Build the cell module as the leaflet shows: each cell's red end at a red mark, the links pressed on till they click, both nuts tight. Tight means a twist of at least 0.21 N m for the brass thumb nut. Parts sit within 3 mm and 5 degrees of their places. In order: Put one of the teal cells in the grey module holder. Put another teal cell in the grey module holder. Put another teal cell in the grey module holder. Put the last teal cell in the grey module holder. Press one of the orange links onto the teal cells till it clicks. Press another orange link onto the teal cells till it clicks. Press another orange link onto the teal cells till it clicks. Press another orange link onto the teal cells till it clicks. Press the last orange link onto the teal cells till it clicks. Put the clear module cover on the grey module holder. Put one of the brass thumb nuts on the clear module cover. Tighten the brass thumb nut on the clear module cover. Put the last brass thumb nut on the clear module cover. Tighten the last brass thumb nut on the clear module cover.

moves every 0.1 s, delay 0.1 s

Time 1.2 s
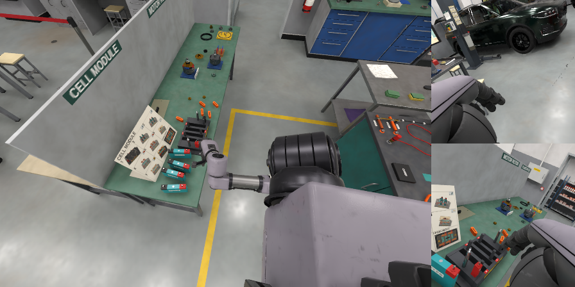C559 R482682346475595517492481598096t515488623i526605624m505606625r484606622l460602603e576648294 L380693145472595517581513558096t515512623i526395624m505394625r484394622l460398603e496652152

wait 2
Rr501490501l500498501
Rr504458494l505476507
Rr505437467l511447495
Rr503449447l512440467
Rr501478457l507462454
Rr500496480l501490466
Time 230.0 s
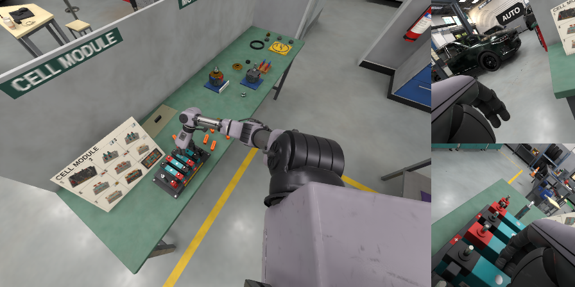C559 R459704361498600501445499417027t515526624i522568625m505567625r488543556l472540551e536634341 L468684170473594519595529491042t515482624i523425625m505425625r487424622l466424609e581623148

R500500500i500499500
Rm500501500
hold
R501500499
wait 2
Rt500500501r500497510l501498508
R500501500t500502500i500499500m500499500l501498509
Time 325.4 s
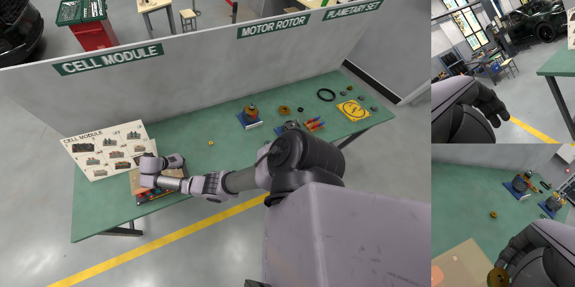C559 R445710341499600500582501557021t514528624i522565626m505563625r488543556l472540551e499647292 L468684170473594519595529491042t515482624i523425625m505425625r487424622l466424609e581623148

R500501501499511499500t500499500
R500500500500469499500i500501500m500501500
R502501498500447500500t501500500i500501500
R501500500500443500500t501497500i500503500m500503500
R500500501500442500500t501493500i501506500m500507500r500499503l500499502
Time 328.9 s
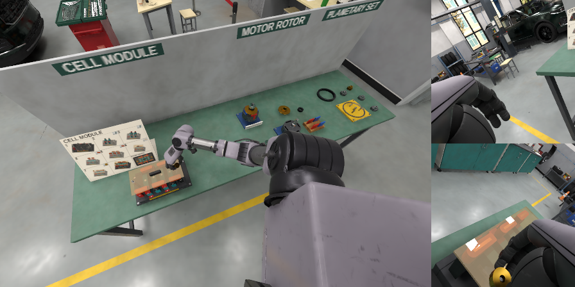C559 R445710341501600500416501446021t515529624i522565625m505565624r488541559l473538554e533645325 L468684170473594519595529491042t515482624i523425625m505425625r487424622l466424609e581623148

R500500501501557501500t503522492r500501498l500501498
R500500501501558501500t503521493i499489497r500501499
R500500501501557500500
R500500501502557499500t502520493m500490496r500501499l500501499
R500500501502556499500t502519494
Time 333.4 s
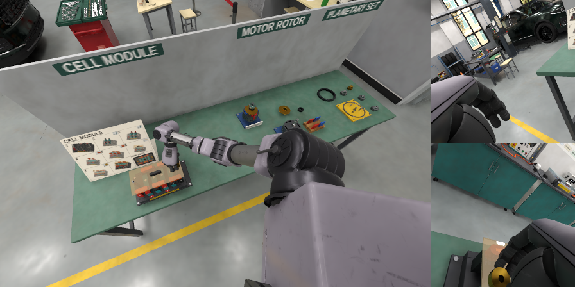C559 R445710342500600500483500401021t514529624i522565625m505564624r489540563l473537557e507639324 L468684170473594519595529491042t515482624i523425625m505425625r487424622l466424609e581623148

R501500500500557501500l500500498
R501500500500557501500t504526491i499485496m500489496r500500497l500500498
R500500500500558501500t504523492i499486496m500490496l500500498
R500501500500558501500t503521493i499488496m500491496r500501497l500501498
R500501500500557501500t503518494i499490497m500492497l500501498
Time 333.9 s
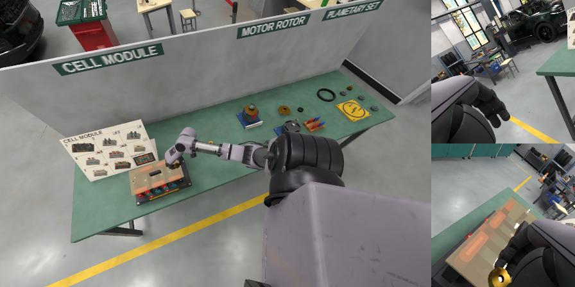C559 R445710341501600500407501464021t514529624i522565625m505564625r489540559l473537554e538647323 L468684170473594519595529491042t515482624i523425625m505425625r487424622l466424609e581623148

R501500500501558500500t503516495i499491497m500494497r500501498l500501498
R501501500501557500500i499490497m500494498r500501499
R500501500502556500500i499489497r500501499l500501499
R500500500502557499500t502517495i499488497m500492498r500501499
R500501500501557499500t502519494i499487496m500492497l500501499
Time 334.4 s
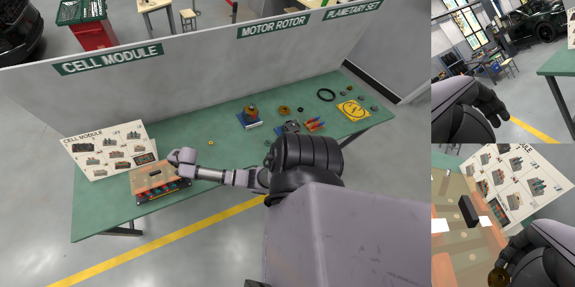C559 R445710341500600498421501562021t515529624i522566625m505564624r488542556l473539551e542655301 L468684169473594519595529491042t515482624i523425625m505425625r487424622l466424609e581623148

R500501500501558499500t502520494m500491497l500501499
R501501500501557499500t502520494m500492497
R501501500501557498500t503519494i499489497m500493497
R501501500501558498500
R501500500500557498500
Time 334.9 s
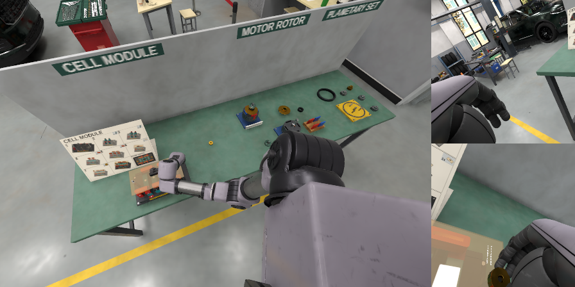C559 R445710341499600499514501599021t514529624i522565625m505563624r488543556l472540550e521655288 L468684170473594519595529491042t515482624i523425625m505425625r487424622l466424609e581623148

R501500500500557498500
R501501500500557498500t502515496i499492498m500495499
R501500500500557498500t501505499i500497500m500498500
R501500500499549499500t500499500i500501500m500501500
R501500500499510499500
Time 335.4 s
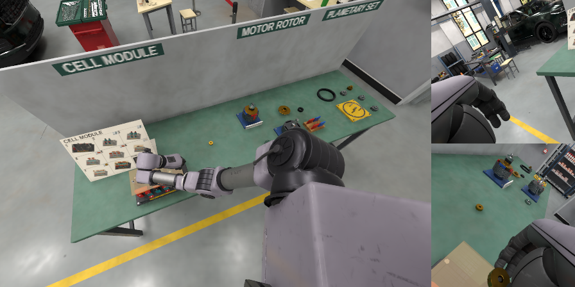C559 R445710341499600500592501539022t514528624i522566626m505564625r488543556l472540550e494643295 L468684170473594519595529491042t515482624i523425625m505425625r487424622l466424609e581623148

R501501500499469499500i500501500
R501502498500447500500t501500500i500501500m500500499
R500500500500443500500t500498500i500503500m500503500
R500500500501443500500t500494499i501507499m500508500r500499503l500499503
R500500501501442501500t500493500i501507500m500508501r500499505l500499504
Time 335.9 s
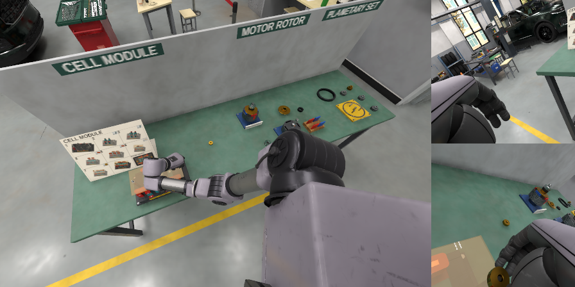C559 R445710341500600499552501585028t515525624i522569625m505567624r488543556l472540550e504649291 L468684169473594519595529491042t515482624i523425625m505425625r487424622l466424609e581623148

R501500500500442501500t500495500i500504500r500499505l500499504
R500499501500441501500t500498500r500499506l500499505
R500499501501442501500r500499505l500499504
R500499500501442501500r500499504l500499504
R500499500500443501500
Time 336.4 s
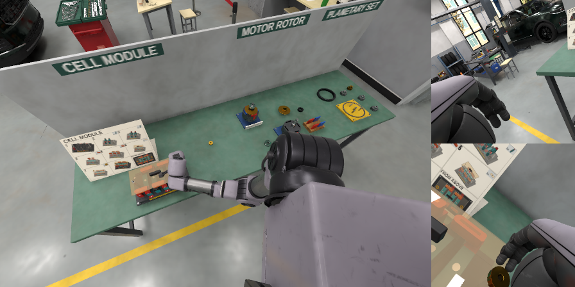C559 R445711341501600500453501588040t515519624i523574625m505574625r489541564l473538558e531656290 L468684170473594519595529491042t515482624i523425625m505425625r487424622l466424609e581623148

R499499501499442502500
R499499501499442502500r500500501
R500498501500442501500
R499498500499443501500
R499498500499442501500
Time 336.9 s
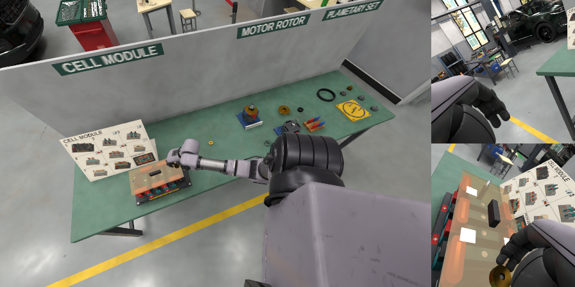C559 R445711341501600501400501504040t515519624i523574625m505574625r489540566l473538559e544652310 L468684169473594519595529491042t515482624i523425625m505425625r487424622l466424609e581623148

R499498501499442501500
R499498501498442501500
R498498501498442501500
R498498501499442501500t500501500i500499500m500499500
R498498500499442500500t500505500i500495500m500495500
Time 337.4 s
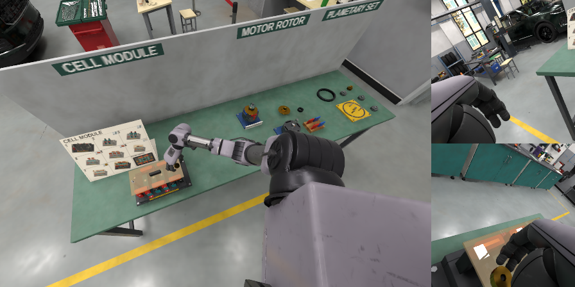C559 R445711342500600501446501416040t515519624i523574625m505574625r489540566l473538559e528644326 L468684170473594519595529491042t515482624i523425625m505425625r487424622l466424609e581623148

R499498499499447499500t500508500i499492500m500492500
R499498499499465499500t500510500i500495500m500495500
R499498499500485499500t500503500i500495500m500495500
Ri500499500m500499500
R500500499t501509497i500495498m500495498r500500498l500500499
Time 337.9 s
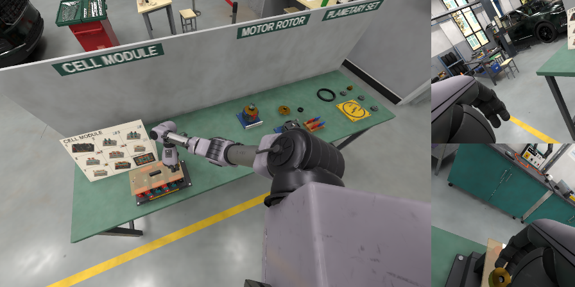C559 R445710341500600500505500400025t515526624i522566625m505566625r489540566l473538559e503638323 L468684170473594519595529491042t515482624i523425625m505425625r487424622l466424609e581623148

Rt502516495i499493497m500494497r500500497l500500497
Rt502513497i500494499
R500500500500513500500t502517495i499493498m500493497r500500497
R500500500500535500500t502518495i499492498m500492497r500500497l500500498
R500500500500550500500t501520494i499490497m500490497l500500498
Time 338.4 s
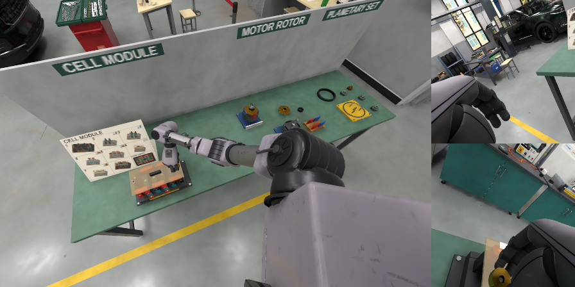C559 R445710341500600500492500400022t515528623i522565625m505565624r489540562l473538556e505639323 L468684170473594519595529491042t515482624i523425625m505425625r487424622l466424609e581623148

R500500500500557501500t502523493i499488497m500489496r500500497l500500498
R500500500500558501500t503525491i499487496m500487495l500501498
R500500500500558501500t503527490i499486496m500486495r500501497l500501498
R500500501500558501500t503526490l500501498
R500500501500558501500t503525491i499487496m500487495r500501498l500501498
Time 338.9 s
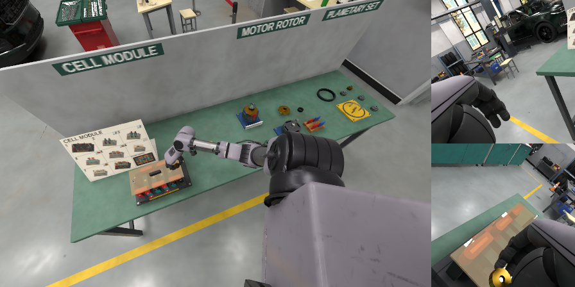C559 R445710341501600500411501454020t514529624i522564625m505565625r488541558l473539553e535646324 L468684170473594519595529491042t515482624i523425625m505425625r487424622l466424609e581623148

R500501501501557501500t503523492i499488496m500488495r500501498
R500501501501557501500t502521493i499489496l500501499
R500500501501557500500t502519494i499490497m500490496r500501499
R501501501501557499500t502517495i499491498
R501501501502558499500m500491497
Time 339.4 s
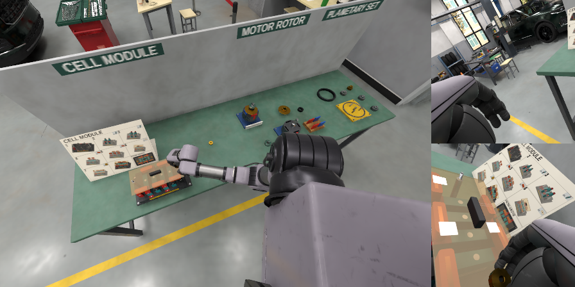C559 R445710341500600498415501553021t515529624i522564625m505565625r488542556l472540551e543654303 L468684169473594519595529491042t515482624i523425625m505425625r487424622l466424609e581623148

R501501501502557498500t501516495i499491497
R501501501501558498500i499492497m500492497
R502501501501557498500
R502501500501557499500t501518494i499491497m500491496
R502501500501556499500t501521493i499490497m500490496
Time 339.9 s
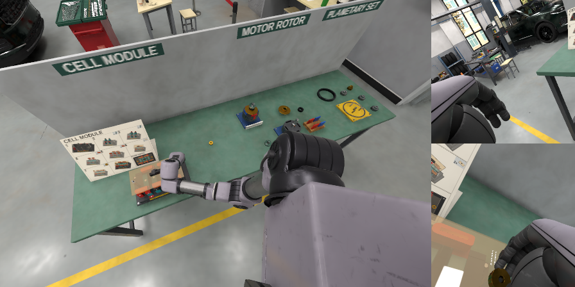C559 R444710341499600499503501600021t515528624i522564625m505565625r488543556l472540551e523655288 L468684169473594519595529491042t515482624i523425625m505425625r487424622l466424609e581623148

R502501500500557499500t501523493i499489497m500489496
R502501500499557499500t502524492i499488497m500489496
R502501499499557499500t501512497i500494499m500494498
R502501499499557498500t501500500i500501500m500499500
R502500499t500499500m500501500
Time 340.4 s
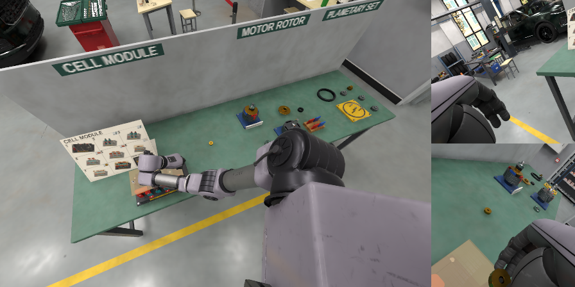C559 R445710342499600500588501547021t515528624i522564625m505564625r488543556l472540551e497645294 L468684170473594519595529491042t515482624i523425625m505425625r487424622l466424609e581623148

R501500499500488499500i500501500
R501501498500455500500t500500499i500501500m500501500
R501501499500444500500t500500499i500502500
R501500500500441501500t500496500i500505500m500505500
R500500501501442501500t500493501i501508500m500507500r500498505l500499504
